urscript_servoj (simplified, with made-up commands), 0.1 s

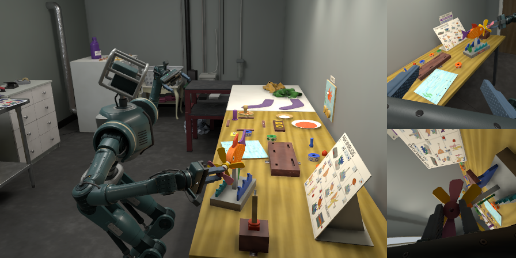R joints -9 75 24 93 -38 47 47, 507 -435 175, 77 63 -11, -29 19 -94, 27. L joints -19 70 92 126 -47 83 -28, 253 327 341, 69 -67 -27, -71 -55 -44, 110. Torso joints 246. Base. Camera 565 -1521 709, -12 94 -32, 99 12 -3
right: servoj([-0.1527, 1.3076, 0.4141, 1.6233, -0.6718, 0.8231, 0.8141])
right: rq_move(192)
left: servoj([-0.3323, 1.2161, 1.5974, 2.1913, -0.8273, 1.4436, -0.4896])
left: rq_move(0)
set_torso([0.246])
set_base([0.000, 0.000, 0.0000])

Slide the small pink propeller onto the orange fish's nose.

right: servoj([-0.1488, 1.3094, 0.4017, 1.6333, -0.6712, 0.8082, 0.8145])
right: rq_move(255)
set_base([0.000, 0.000, 0.0001])
